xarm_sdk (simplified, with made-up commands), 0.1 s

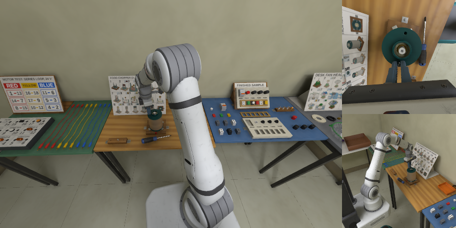R 583 154 166, 0 0 -100, -99 -11 0, 8. Base. Camera 3 133 710, 69 -15 -71, -21 -98 0
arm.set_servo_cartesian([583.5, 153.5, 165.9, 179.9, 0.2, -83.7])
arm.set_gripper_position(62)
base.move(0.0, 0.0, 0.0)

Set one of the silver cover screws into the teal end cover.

arm.set_servo_cartesian([583.8, 153.6, 161.5, 179.9, 0.2, -76.5])
arm.set_gripper_position(0)
